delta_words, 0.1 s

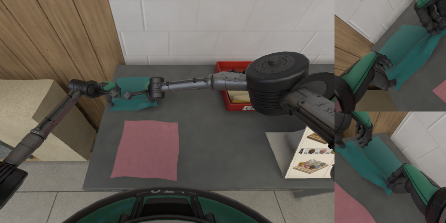R -74 571 470, 1 100 4, -26 -4 96, 0, tips 14 42 125, 22 50 125, 4 50 126, -13 47 121, -28 49 109. L -251 582 481, 1 100 3, -24 4 -97, 42, tips 15 -18 124, 21 -76 125, 4 -75 125, -13 -76 122, -27 -77 110. Base. Head 0 54. Camera 621, 0 82 58, 100 0 0

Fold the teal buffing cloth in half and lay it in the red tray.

R right 0 tipaway 0 open 1t502511497i499494498m501496498r500500500l500500500 L down 5 near 1 tipaway 0 close 1t500500500i500501500m500500500r500500500l500500500 B500500500 E499500
